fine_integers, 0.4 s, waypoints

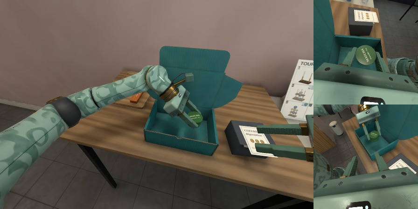R 425 -183 196, 28 78 -56, 94 -34 0, 50. L 531 -42 112, -13 -77 -62, -99 17 -1, 53. Base. Head 14 42. Camera 203 20 454, 72 18 -67, 24 -97 0
42518,-18315,19632,-19473,-13680,-10315,4992,53087,-4224,11170,15188,-18045,7388,5251,0,0,0,2448,7346

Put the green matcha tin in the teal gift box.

42486,-18303,19651,-19472,-13684,-10318,4992,52462,-5726,8526,15191,-18041,7389,4966,3,14,1,2460,7359
